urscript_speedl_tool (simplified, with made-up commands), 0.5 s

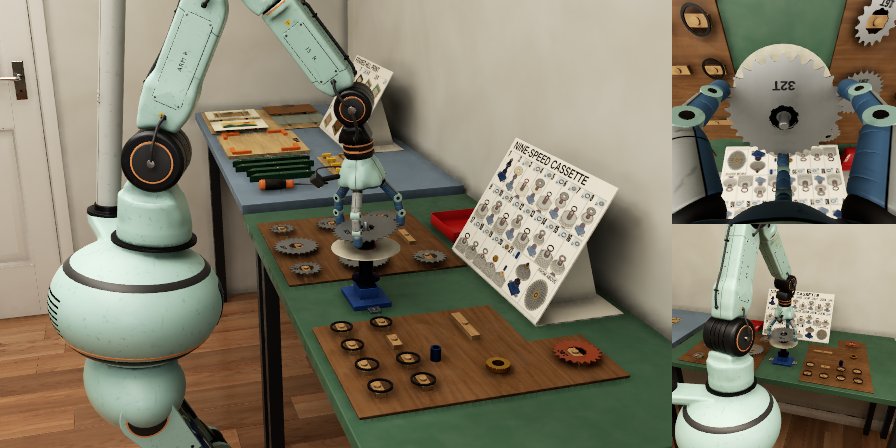R 54 562 1575, 9 99 5, 26 -7 96, 127, tips 0 -72 147, 63 35 147, -61 34 147. Base. Camera 718, 0 33 94, 100 1 0

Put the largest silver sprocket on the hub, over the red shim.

speedl(in_tool([0.000, 0.000, 0.005, 0.15, 0.18, 0.00]), a=5)
rq_move(54)
set_thumb([0.000, 0.000, 0.000])
set_index([0.000, 0.000, 0.000])
set_middle([0.000, 0.000, 0.000])
set_base([0.000, 0.000, 0.000])
